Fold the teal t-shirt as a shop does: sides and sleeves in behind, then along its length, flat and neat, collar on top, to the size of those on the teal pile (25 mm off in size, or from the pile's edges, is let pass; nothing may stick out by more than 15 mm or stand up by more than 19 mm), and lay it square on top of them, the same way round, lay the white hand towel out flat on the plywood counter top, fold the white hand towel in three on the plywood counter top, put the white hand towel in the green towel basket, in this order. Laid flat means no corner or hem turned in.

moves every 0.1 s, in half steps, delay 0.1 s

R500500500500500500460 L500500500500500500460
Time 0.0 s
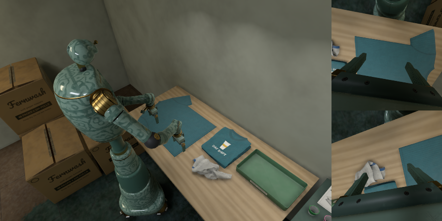C542 R482804476501600500448501585110e449715421 L435789539501600500447500585110e362730542

R499498503500496500460 L493500504500504500460
R495494506500488500460 L484498509500510500460
R495492510500482500475 L478498515500516500475
R493492511500482500500 L472500519500518500500
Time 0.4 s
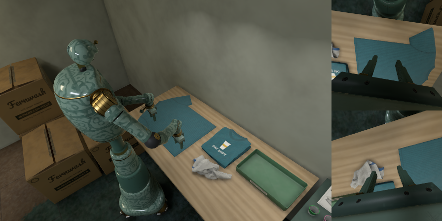C542 R481803477501600500441501581045e450714421 L432788541501600500453500588045e359731543

R491492513500478500500 L469500522500520500500
R491492513500476500500 L467500523500522500500
R492490515500474500500 L465500523500524500500
R492490515500472500500 L463500524500526500500
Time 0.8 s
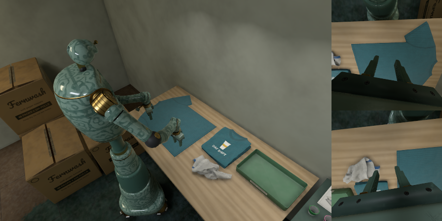C542 R480802480501600500428501569045e450714422 L425789546501600500469500595045e351733548

R490490516500470500500 L460500527501526502500
R489488518500470500500 L457500530499528503500
R489488518500468500500 L455498531498530501500
R489488518500466500500 L453500531500530500500
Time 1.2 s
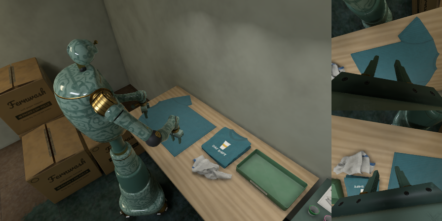C542 R478799483501600500413501550045e451714423 L416788552501600500490500600045e342733555

R488488521501466502500 L453500531500530500500
R489488520501464502500 L454500533500532500500
R489488520500464500500 L454500533500534500500
R488486521500464500500 L452500534500534500500
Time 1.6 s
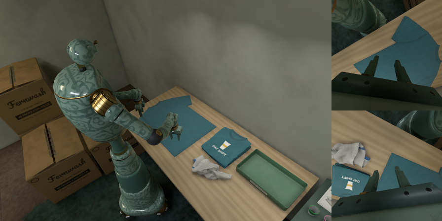C542 R475797488500600500403500525045e452713426 L405788559501600500515500599045e332731564

R488486521500464500500 L450500534499532503500
R489486518500464500500 L450500534501532502500
R489488518500464500500 L452500534500532500500
R489488518500466500500 L453500531498532501500
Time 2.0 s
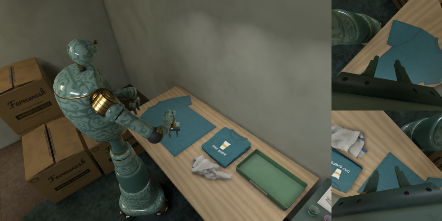C542 R473794492500600500400500497045e454712428 L395788567500600500539500592045e322726573

R489488518500468500500 L456498533500530500500
R491488518500468500500 L457498530500530500500
R491490518500468500500 L458500528500528500500
R491490518500470500500 L458500528500528500500
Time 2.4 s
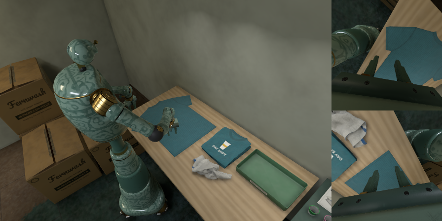C542 R471792496500600500404500472045e455712430 L385788574501600500560500580045e314719581

R490490516501472502500 L462500526500526500500
R491490513501474502500 L466500525500522500500
R493490513502476499500 L467500523500520500500
R493492513502478499500 L471498522500520500500
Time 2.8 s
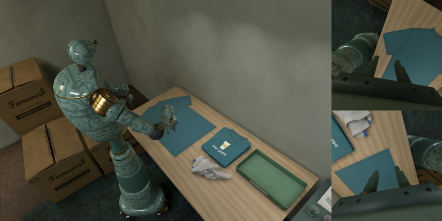C542 R469789499500600500412500453045e455711432 L377788579501600500573499568045e308713586

R493492511500482500500 L472498519501518502500
R494494508500484500500 L476500516501516502500
R497496505500488500500 L485500511500512500500
R499498503
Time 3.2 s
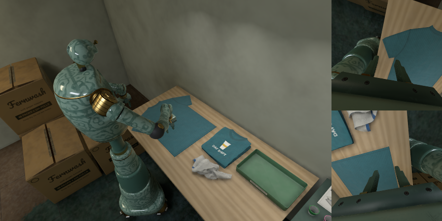C542 R468788502500600500418500442045e456711434 L372788583500600500581500558045e305708589

L498498501
R499500498500500500500
hold
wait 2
R500506500 L499506498
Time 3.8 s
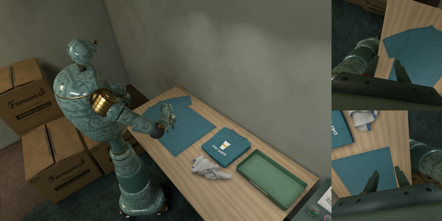C542 R468788502500600500419500442045e456711434 L372788583500600500581500558045e304708589

R500514500e503514501 L499516498e502510508
R498524501e502526499 L500524500e505516515
R500532500e502536499 L501530502e505524515
R500538500e500540500 L501538502e505532511
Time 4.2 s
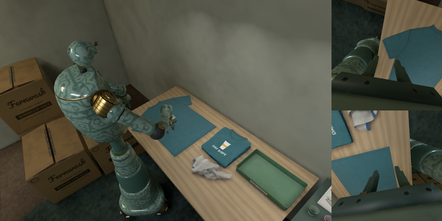C542 R467792502500600500419500442045e456716434 L372792583500600501581499558045e305711591

R500546500e498544501 L497548499e504538507
R500550500e497546503 L499552498e506540505
R500548500e497544503 L500548500e506540505
R500542500e498542501 L500542500e504536505
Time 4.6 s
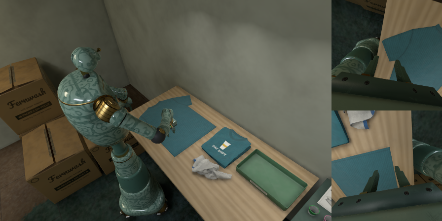C542 R468803502500600500419500442045e455726435 L372803583500600500581500558045e306720593

R500538500e499540498 L500536500e502534506
R500538500e500540500 L500536500e502534506
R499538498e502540499 L497538499e501536504
R497538499e500540500 L498540501e501538504
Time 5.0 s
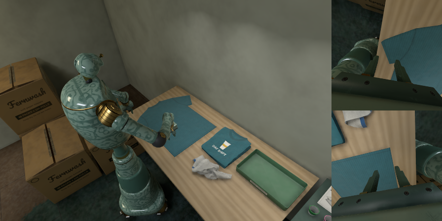C542 R468812502500600500419500442045e455735434 L372812583500600500581500558045e307728594

R500538500e500540500 L500538500e501536504
R500538500e500540500 L500536500e502536506
R500538500e500540500 L500538500e504536505
R500538500e500540500 L500538500e504536505
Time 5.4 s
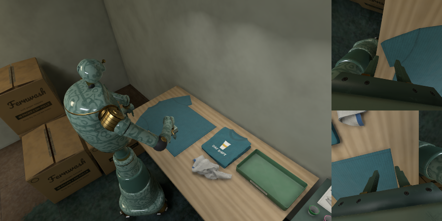C542 R468821502500600500419500442045e455744434 L372821583500600500581500558045e307736595

R500540500e501540502 L500540500e503538503
R500538500e502540499 L499538498e503538503
R500538500e502540499 L499538498e502536506
R499538498e502542499 L500538500e502536506
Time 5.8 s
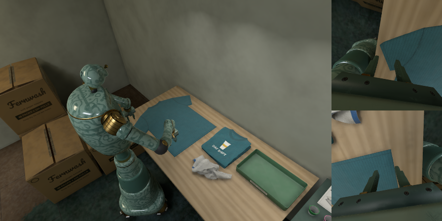C542 R468830502500600500419500442045e456753434 L372830583500600500581500558045e308744596

R499540498e502542499 L500540500e503538503
R500540500e502540499 L500540500e504536505
R500538500e502540499 L500538500e504536505
R500538500e502540499 L500538500e502536506
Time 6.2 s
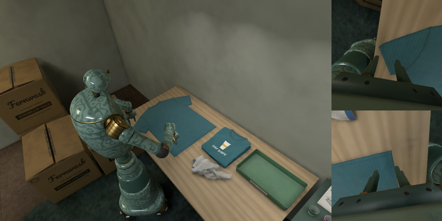C542 R468839502500600500419500442045e456762434 L372839583500600500581500558045e309753597

R499538498e502542499 L497538499e502536506
R500536500e504542499 L497536499e502534508
R498532501e506540498 L500532500e503532510
R500522500e505532496 L500522500e503524510
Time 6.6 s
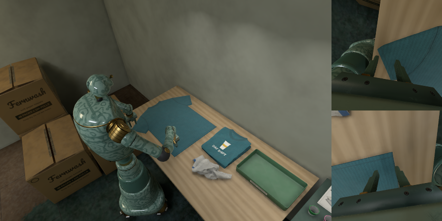C542 R468847502500600500419500442045e457771434 L372847583500600500581500558045e309760598

R499512498e503518497 L500512500e502512508
R500504500
hold
hold
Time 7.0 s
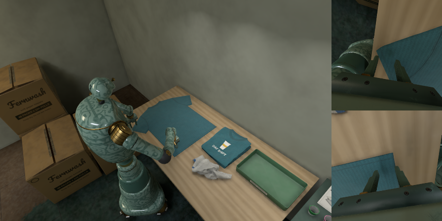C542 R468849502500600500419500442045e457773433 L372849583500600500581500558045e309762599

hold
R499508498 L500508500
R501516497 L501516502
R502522499 L501522502498500501500
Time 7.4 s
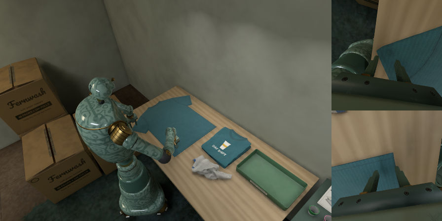C542 R468850501500600500419500442045e457774434 L372850583500600500581500558045e310763599

R503526501 L501524504
R504526499 L501526504
R504524499 L503526503
R502522499 L503522503
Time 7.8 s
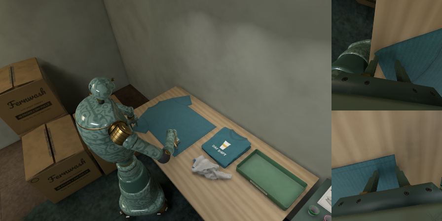C542 R469856501500600500419500442045e455775436 L372856584500600499581501558045e311766597

R502518499 L501516502
L500508500
R500502500
L500500500
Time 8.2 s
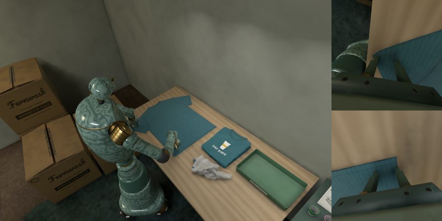C542 R469859502500600500419500442045e454776437 L373859584500600500581500558045e312767596

hold
hold
R500502500 L500504500
R500506500 L500506500
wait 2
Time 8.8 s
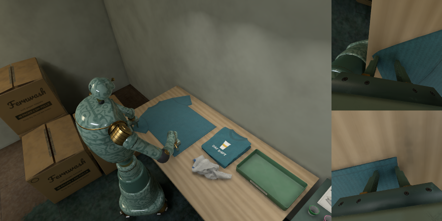C542 R469860502500600500419500442044e454776437 L373859584500600500581500558044e312767596

hold
L498506501
R498504501
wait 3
R499504498
R499504498498500501497 L500506500501500502497
hold
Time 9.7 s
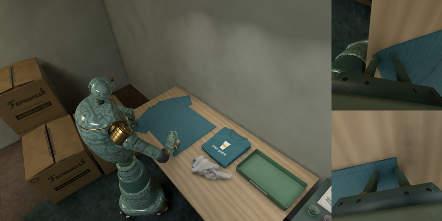C542 R469860502500600500419501442045e454776437 L373859584500600500581500558044e312767596

R500504500499500503497 L498506501498500501497
R497504499501500502497
R497504499 L497506499501500502497
R497504499498500501497 L497506499501500502500
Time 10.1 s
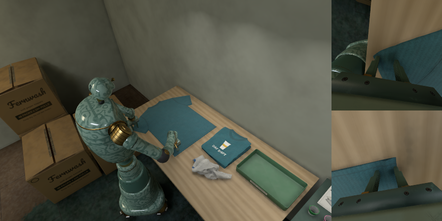C542 R469860502500600501419501442039e454776437 L373859584500600500581500558037e312767596

L497506499498500501497
R497504499499500503497
L497506499501500502497
R499504496500500500497
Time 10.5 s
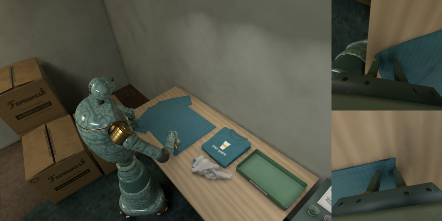C542 R469860502500600500419500442034e454776437 L373859584500600500581500558032e312767596

L497506499498500501497
R497504497498500501497 L497506499498500501500
L496506499501500502497
R499504498499500503497
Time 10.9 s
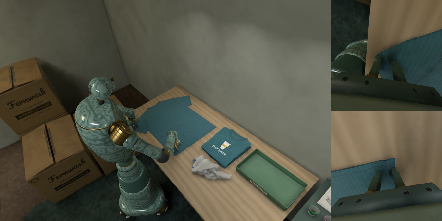C542 R469860502501600500419500442029e454776437 L373859584500600500581500558028e312767596

L497506499498500501497
R497504499500500500497
L497506499501500502497
R499504498498500501497
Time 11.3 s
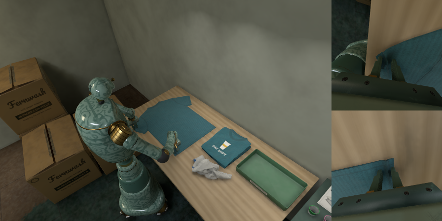C542 R469860502500600500419501442023e454776437 L373859585500600500581500558023e312767596

L497506499500500500497
R497504499500500500497
L497506499498500501497
R499504496499500503497
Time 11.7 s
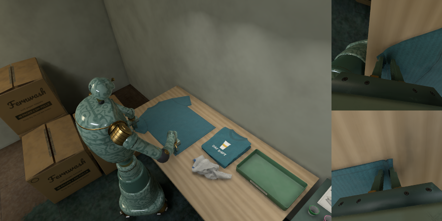C542 R469860502501600500419501442018e454776437 L373859584501600500581500558018e312767596

L497506499501500502497
R499504498500500500497
L497506499500500500497
R499504498498500501497
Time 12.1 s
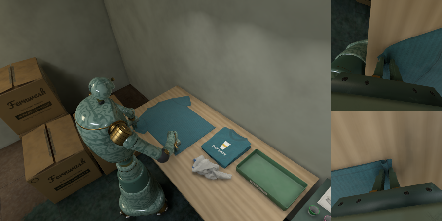C542 R469860502500600500419501442014e454776437 L373859584500600500581500558014e312767596

L497506499499500503497
R499504498500500500497
L497506499500500500497
R497504497498500501497
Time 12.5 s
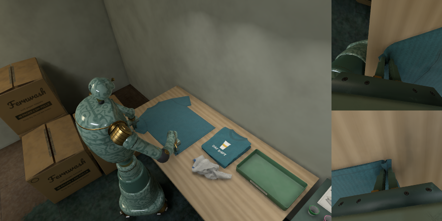C542 R469860502500600500419501442009e454776437 L373859584500600500581500558009e312767596

L497506499500500500497
R499504498
hold
R499504498501500502497
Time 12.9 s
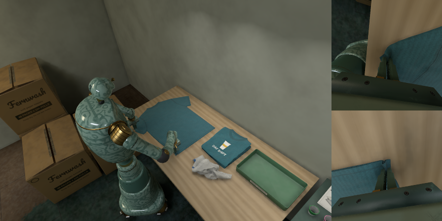C542 R469860502500600500419500442005e454776437 L373859584500600500581500558005e312767596

L497506499499500503497
hold
R499504498500500500507 L497506499500500500500
L497506499500500500507
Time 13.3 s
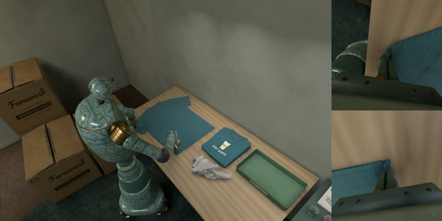C542 R469860502500600500419500441004e454776437 L373859584500600500581500558004e312767596

hold
hold
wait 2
R497496497 L495498497
R494488494 L492490494
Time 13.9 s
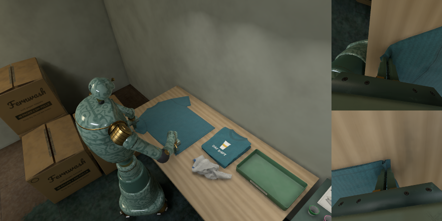C542 R469859502500600500419500441004e454776436 L373859584500600500581500558004e312767596

R491480492 L489482493
R488478489497502499500 L487478491
R484480488 L484480488
R481484487 L481484487
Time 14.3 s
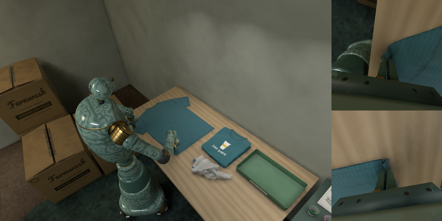C542 R467855500500600499419500442004e455775433 L370856583500600500581500558004e309764598

R478490484 L478490484
R476496482 L473494481
R472498477 L470496478
R467496475 L468498477
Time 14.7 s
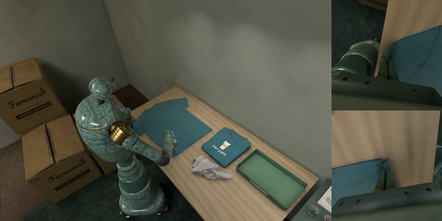C542 R462854496501600499418500442004e454775428 L365853579500600500581500558004e306761598

R460496473 L462498472
R460498471 L457496469
R456498467 L455496468
R454498466 L454498466
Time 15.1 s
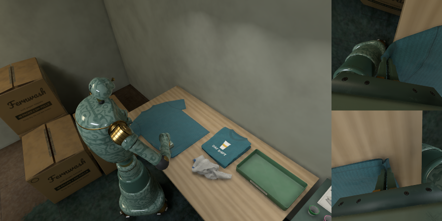C542 R453853490501600499418500442004e452775421 L357853573500600500581500558004e301757597

R451500465 L451498465
R451500465 L450498465
R452498467 L451500465
R452498467 L451500465
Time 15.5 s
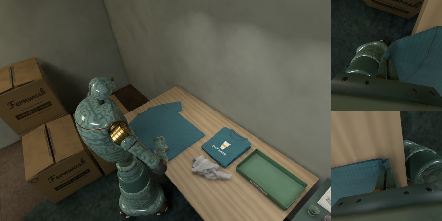C542 R442853482501600499419500442004e449775414 L346853565500600500581500558004e296754596

R454500466 L455498468
R457500469 L457498469
R462500472 L462498472
R468500477 L468500477
